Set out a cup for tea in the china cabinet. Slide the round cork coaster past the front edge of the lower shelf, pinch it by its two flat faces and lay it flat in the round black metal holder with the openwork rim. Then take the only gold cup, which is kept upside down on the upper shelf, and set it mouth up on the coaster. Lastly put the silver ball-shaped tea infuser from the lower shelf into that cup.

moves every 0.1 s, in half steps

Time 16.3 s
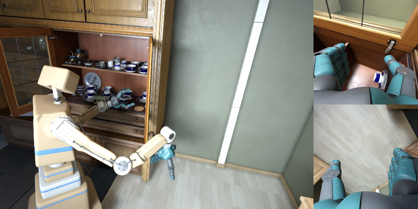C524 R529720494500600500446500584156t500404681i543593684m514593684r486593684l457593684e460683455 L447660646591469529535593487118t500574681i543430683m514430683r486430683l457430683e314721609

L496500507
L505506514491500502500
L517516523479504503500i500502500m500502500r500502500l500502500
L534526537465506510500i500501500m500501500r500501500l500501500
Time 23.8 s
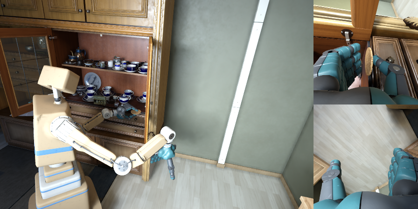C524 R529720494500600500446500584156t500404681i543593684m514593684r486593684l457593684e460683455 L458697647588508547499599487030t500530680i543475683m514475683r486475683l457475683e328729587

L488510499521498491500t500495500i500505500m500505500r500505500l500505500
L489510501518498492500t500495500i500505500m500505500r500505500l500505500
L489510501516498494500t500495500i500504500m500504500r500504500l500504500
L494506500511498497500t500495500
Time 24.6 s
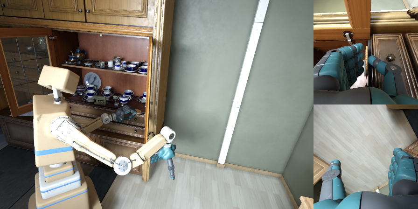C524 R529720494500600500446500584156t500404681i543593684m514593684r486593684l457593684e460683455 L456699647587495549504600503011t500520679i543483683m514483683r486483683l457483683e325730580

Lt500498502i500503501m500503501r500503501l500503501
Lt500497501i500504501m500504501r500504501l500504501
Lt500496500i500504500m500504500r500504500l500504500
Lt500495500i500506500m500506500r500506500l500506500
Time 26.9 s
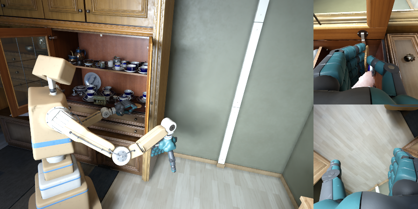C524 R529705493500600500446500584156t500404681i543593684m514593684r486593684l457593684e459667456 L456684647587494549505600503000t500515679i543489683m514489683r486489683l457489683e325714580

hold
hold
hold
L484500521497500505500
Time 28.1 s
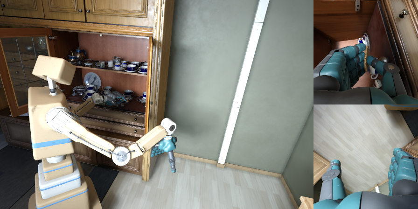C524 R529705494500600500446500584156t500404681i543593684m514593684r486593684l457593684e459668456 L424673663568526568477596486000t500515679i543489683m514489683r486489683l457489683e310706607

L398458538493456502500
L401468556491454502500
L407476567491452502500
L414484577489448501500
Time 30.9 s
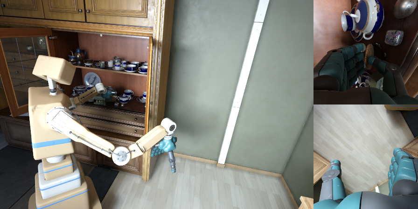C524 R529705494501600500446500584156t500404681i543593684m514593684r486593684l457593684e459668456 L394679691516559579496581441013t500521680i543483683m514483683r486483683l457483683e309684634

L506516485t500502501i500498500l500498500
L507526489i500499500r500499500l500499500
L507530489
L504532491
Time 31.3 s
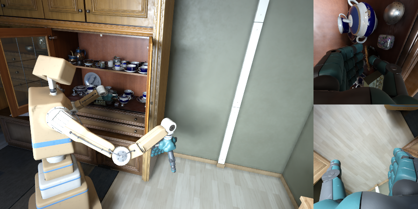C524 R529705494500600500446500584156t500404681i543593684m514593684r486593684l457593684e459668456 L397684688515559579496581441016t500523680i543481683m514481683r486481683l457481683e313691628

L504532491
L504530491
L505520487
L505510487499500498500
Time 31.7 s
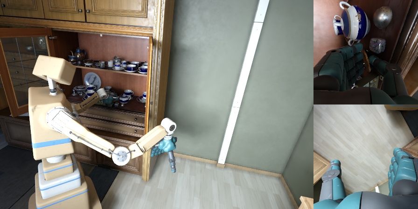C524 R529705494500600500446500584156t500404681i543593684m514593684r486593684l457593684e459668456 L399689685515559579496581441016t500523681i543481683m514481683r486481683l457481683e317697622

L499504498
L493502513
L489502520
L489500518
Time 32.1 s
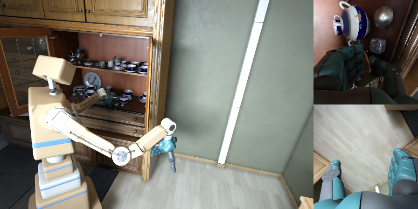C524 R529705494501600500446500584156t500404681i543593684m514593684r486593684l457593684e459668456 L398690686516559579497580441016t500523681i543481683m514481683r486481683l457481683e316696622

L493490502
L501480490
L504462484
L499450487502500500500t500501500i500498500m500498500r500498500l500498500
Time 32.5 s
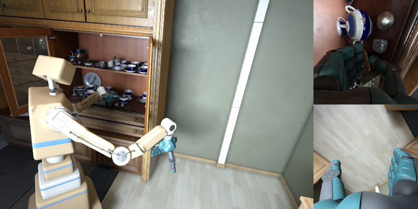C524 R529705494500600500446500584156t500404681i543593684m514593684r486593684l457593684e459668456 L399683684516559579497581441016t500523681i543481683m514481683r486481683l457481683e318695624

L493444494507502504500
L488448497511504505500t500502500i500497500m500497500r500497500l500497500
L482454499518506509500t500503500
L474464504524508512500i500498500m500498500r500498500l500498500
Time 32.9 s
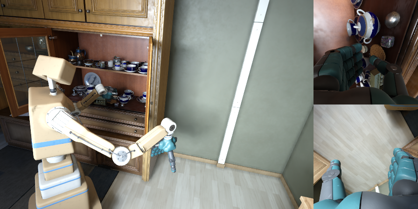C524 R529705494500600500446500584156t500404681i543593684m514593684r486593684l457593684e459668456 L398672682516551584489586450020t500524681i543478683m514478683r486478683l457478683e321693626

L472470505528510513500t500504500i500497500m500497500r500497500l500497500
L474474506528512513500t500502500i500498500m500498500r500498500l500498500
L476478506524510510500t500504500i500496500m500496500r500496500l500496500
L478484507518506509500
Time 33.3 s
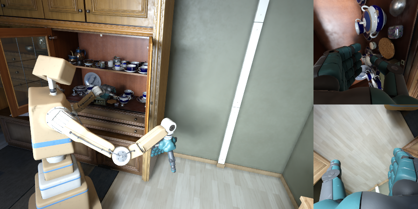C524 R529705494500600500446500584156t500404681i543593684m514593684r486593684l457593684e459668456 L393666682519537591478592468027t500527681i543475684m514475684r486475684l457475684e314696623

L486492507511504505500i500498500m500498500r500498500l500498500
L492498506
hold
hold
L503520503490500499500
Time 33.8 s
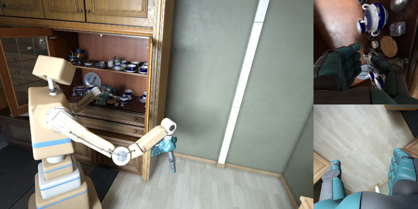C524 R529705494500600500446500584156t500404681i543593684m514593684r486593684l457593684e459668456 L393666683519534592476593471030t500529681i543474684m514474684r486474684l457474684e312696622

L516540502481500503500t500499500i500501500m500501500r500501500l500501500
L526554502472498505500
L531562502468500504500
L524562502472500503500
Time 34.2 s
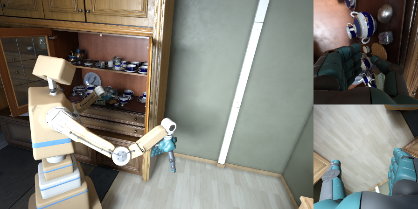C524 R529705494501600500446500584156t500404681i543593684m514593684r486593684l457593684e459668456 L399676682518551584473585455028t500529681i543474684m514474684r486474684l457474684e320696622

L514558503481500503500
L504548507489500501500
L498540510
L487526511
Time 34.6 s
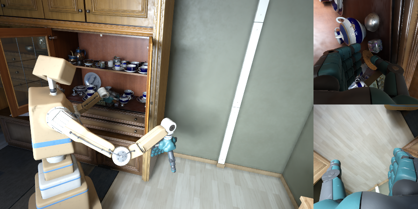C524 R529705494501600500446500584156t500404681i543593684m514593684r486593684l457593684e458668456 L402687683516559579471580447028t500528681i543475684m514475684r486475684l457475684e321697620

L481510512
L480500514
L478502513
L478502513
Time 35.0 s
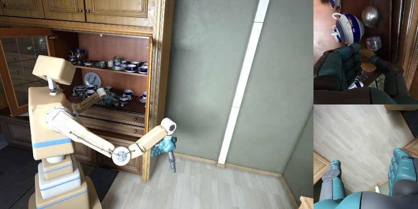C524 R529705494500600500446500584156t500404681i543593684m514593684r486593684l457593684e459668456 L399688684517559579471580447028t500528681i543475684m514475684r486475684l457475684e316696622

L480500515
L480500514t500501499
L481500512
L486496499
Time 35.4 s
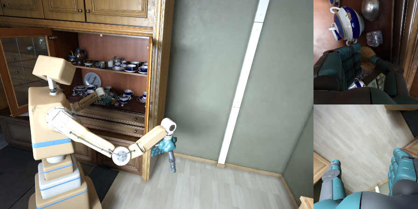C524 R529705494500600500446500584156t500404681i543593684m514593684r486593684l457593684e459668456 L395688686517559579471580447028t500528680i543475684m514475684r486475684l457475684e311694625

L493486488
L500468484
L503452486
L502448490
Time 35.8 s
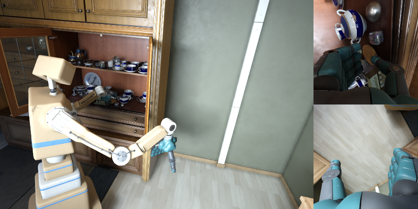C524 R529705494500600500446500584156t500404681i543593684m514593684r486593684l457593684e459668456 L396683683517559579471580447029t500529680i543475684m514475684r486475684l457475684e315692627

L500456494
L496474499
hold
hold
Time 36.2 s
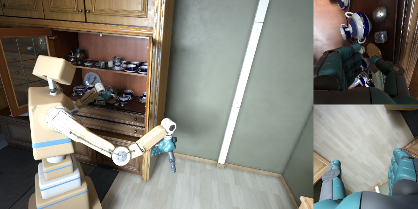C524 R529705494500600500446500584156t500404681i543593684m514593684r486593684l457593684e459668456 L397675681517559579471580447029t500529680i543475684m514475684r486475684l457475684e318689630

hold
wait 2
L499512506500506498500
L506524508502514499500t500497500i500502500m500502500r500502500l500502500
L510532511504520499500t500499501
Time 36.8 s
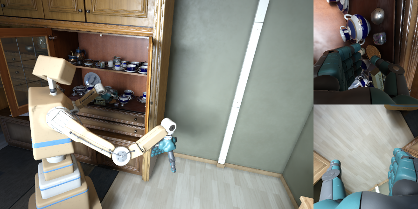C524 R529705494500600500446500584156t500404681i543593684m514593684r486593684l457593684e459668456 L398678681520558579469580449028t500529680i543475684m514475684r486475684l457475684e315690629

L512536509505522497500t500496501i500504500m500504500r500504500l500504500
L508538508503518497500t500499500i500501500m500501500r500501500l500501500
L502536507500512498500t500493498i500503499m500503499r500503499l500503499
L499534506t500498500i500501500m500501500r500501500l500501500
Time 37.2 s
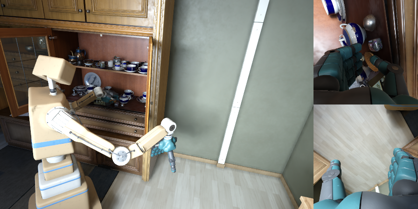C524 R529705494500600500446500584156t500404681i543593684m514593684r486593684l457593684e459668456 L401685682530556577464581455023t500526680i543478683m514478683r486478683l457478683e308693626

L497532505t500493498i500503499m500503499r500503499l500503499
L495520505t500500501i500500501m500500501r500500501l500500501
Lt500498500i500501500m500501500r500501500l500501500
L492500508t500502501i500499501m500499501r500499501l500499501
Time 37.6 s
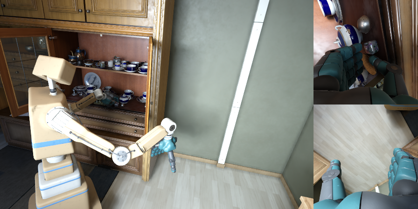C524 R529705494500600500446500584156t500404681i543593684m514593684r486593684l457593684e459668456 L402689683531557576463581455018t500523680i543479683m514479683r486479683l457479683e307695623

L490500514
L489502518
L489502520
L489500520
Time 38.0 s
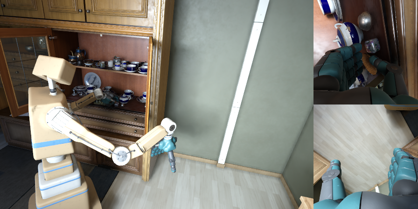C524 R529705494500600500446500584156t500404681i543593684m514593684r486593684l457593684e459668456 L401689685531557576463581455020t500524680i543478684m514478684r486478684l457478684e304693626

L487500517
L489500518
L490500516
L491500512
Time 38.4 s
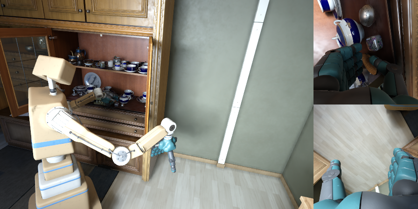C524 R529705494500600500446500584156t500404681i543593684m514593684r486593684l457593684e459668456 L400689688531557576463581455020t500524680i543478684m514478684r486478684l457478684e302690628

hold
hold
hold
L495502503
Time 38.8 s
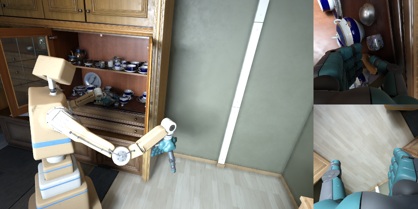C524 R529705494500600500446500584156t500404681i543593684m514593684r486593684l457593684e459668456 L399689689531557576463581455020t500524680i543478684m514478684r486478684l457478684e301689628

L497496497
L501488488
L502474482
L500462485
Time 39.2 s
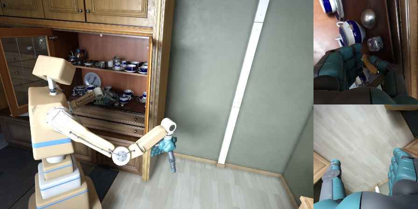C524 R529705494500600500446500584156t500404681i543593684m514593684r486593684l457593684e459668456 L400686686531557576463581455020t500524680i543478684m514478684r486478684l457478684e304690628

L498454493
L497450497502500499500
L493440494503498495500
L489420487504498491500
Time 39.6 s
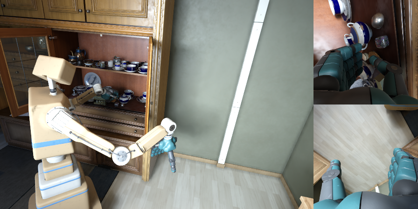C524 R529705494500600500446500584156t500404681i543593684m514593684r486593684l457593684e459668456 L401675683532555577465582456020t500524680i543478684m514478684r486478684l457478684e307685633

L485406484505498487500
L484398483508498485500
L484394483510498486500
L483392485510498486500
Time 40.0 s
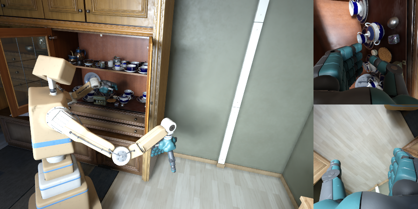C524 R529705494500600500446500584156t500404681i543593684m514593684r486593684l457593684e459668456 L400657679535549580472587459020t500524680i543478684m514478684r486478684l457478684e307672643

L481390487510500484500t500502500i500499499m500499499r500499499l500499499
L478390490512500485500
L476390496512500486500t500502500i500498500m500498500r500498500l500498500
L477390502511498488500t500502500
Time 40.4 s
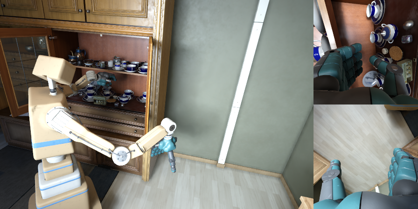C524 R529705494500600500446500584156t500404681i543593684m514593684r486593684l457593684e459668456 L398631674540538583482592466022t500526680i543478683m514478683r486478683l457478683e307653651

L477390511511498488500t500502500i500498500m500498500r500498500l500498500
L478392521509498488500t500502500i500498500m500498500r500498500l500498500
L475394533507498487500t500503500i500497500m500497500r500497500l500497500
L474398545505498489500i500498500m500498500r500498500l500498500
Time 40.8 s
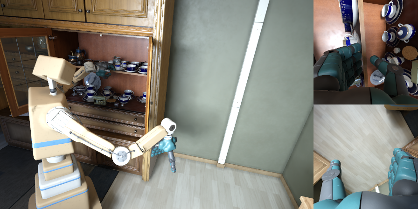C524 R529705494500600500446500584156t500404681i543593684m514593684r486593684l457593684e459668456 L397607676540531586490595471027t500528680i543475683m514475683r486475683l457475683e307635654

L475406558501500490500t500503500i500497500m500497500r500497500l500497500
L479414569498502491500i500498500m500498500r500498500l500498500
L478424581494502492500t500503500i500497500m500497500r500497500l500497500
L479436592490506491500
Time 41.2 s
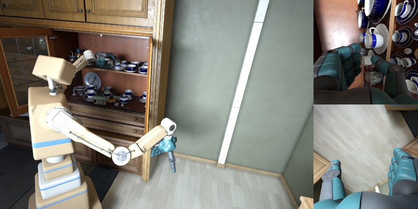C524 R529705494501600500446500584156t500404681i543593684m514593684r486593684l457593684e459668456 L395589686541530586495595469031t500530680i543473684m514473684r486473684l457473684e302620654

L479450598488510491500t500503500i500497500m500497500r500497500l500497500
L476462605486512490500
L475476609482512489500t500504500i500497500m500497500r500497500l500497500
L472490611481514487500
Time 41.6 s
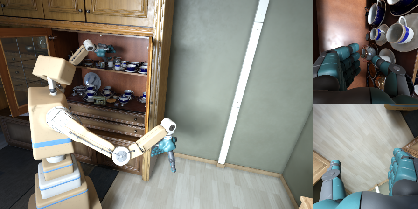C524 R529705494501600500446500584156t500404681i543593684m514593684r486593684l457593684e459668456 L392576709550539578499590456038t500533681i543469684m514469684r486469684l457469684e299613653

L469504608479518484500t500505500i500496500m500496500r500496500l500496500
L457514605476520482500
L448526590468522480500t500505500i500496500m500496500r500496500l500496500
L446538569462526480500t500505500i500496500m500496500r500496500l500496500
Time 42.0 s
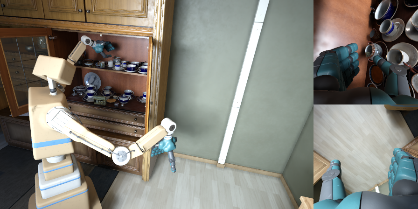C524 R529705494500600500446500584156t500404681i543593684m514593684r486593684l457593684e459668456 L384575730565545561503579439046t500537681i543465684m514465684r486465684l457465684e298610652

L446542534459528481500i500496500m500496500r500496500l500496500
L446536501461530482500t500506500i500495500m500495500r500495500l500495500
L439528470462530488500t500504500
L430528449466530497500t500505500i500496500m500496500r500496500l500496500
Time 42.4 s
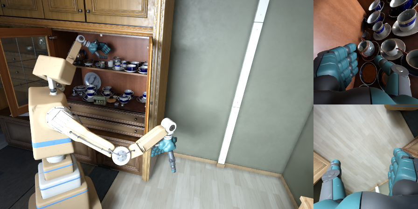C524 R529705494500600500446500584156t500404681i543593684m514593684r486593684l457593684e459668456 L373581732582549531495559419056t500542681i543460684m514460684r486460684l457460684e301605652

L434534444472528505500
L443538455481520512500
L464532470490512514500
L483522487496506509500
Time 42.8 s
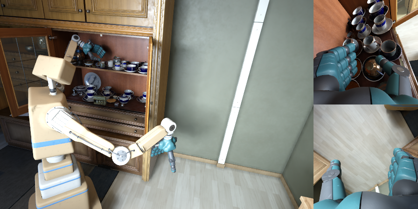C524 R529705494500600500446500584156t500404681i543593684m514593684r486593684l457593684e459668456 L363587722583556510480546414061t500545681i543458684m514458684r486458684l457458684e300601651

hold
hold
hold
hold
hold
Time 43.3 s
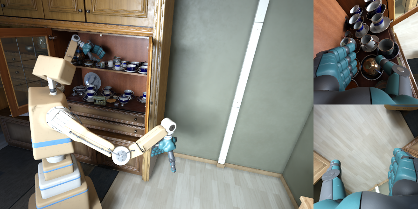C524 R529705494500600500446500584156t500404681i543593684m514593684r486593684l457593684e459668456 L362588721582557509478545414061t500545681i543458684m514458684r486458684l457458684e301601651

L496508499
hold
L496508501
hold
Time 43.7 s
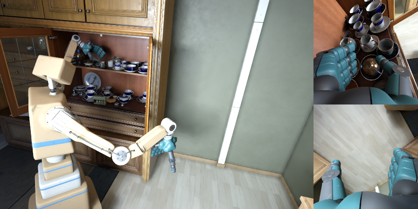C524 R529705494500600500446500584156t500404681i543593684m514593684r486593684l457593684e459668456 L362588721582557509478545414061t500545681i543458684m514458684r486458684l457458684e300601651

hold
L501518502499500506500
L507532506497500512500t500499500i500501500m500501500r500501500l500501500
L510540509498500516500
